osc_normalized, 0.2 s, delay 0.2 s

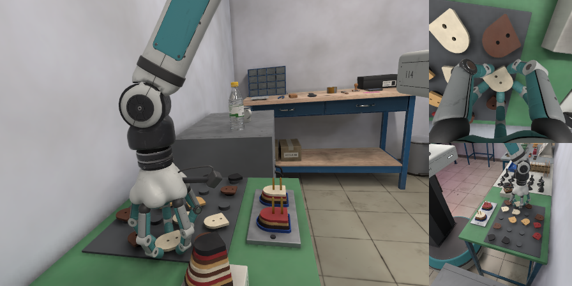R 613 121 18, 0 0 -100, 76 66 -1, 48, tips 0 -32 146, 31 -10 147, 19 25 147, -19 27 147, -30 -10 147. Base. Camera 417 496 303, 23 -94 -26, -97 -21 -9

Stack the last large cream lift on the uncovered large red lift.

[-0.003, -0.002, 0.084, 0.000, 0.000, 0.000, 0.60, 0.000, 0.000, 0.000, 0.000, 0.000, 0.000, 0.000, 0.000, 0.000, 0.000, 0.000, 0.000, 0.000, 0.000, 0.000, 0.000, 0.000, 0.000]
